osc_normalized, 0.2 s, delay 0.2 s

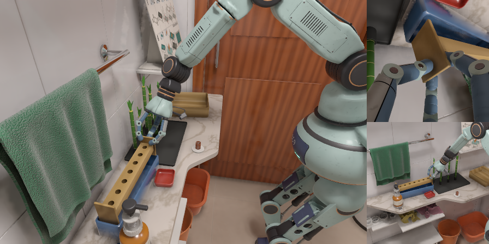R 616 127 133, 34 42 -85, 3 89 45, 17, tips 0 0 143, 19 15 147, -18 18 147. Base. Camera 420 768 594, 10 -85 -51, -99 -12 1

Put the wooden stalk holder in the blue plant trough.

[-0.001, -0.006, -0.031, 0.000, 0.000, 0.000, 0.97, 0.000, 0.000, 0.000, 0.000, 0.000, 0.000, 0.000, 0.000, 0.000, 0.000, 0.000, 0.000]
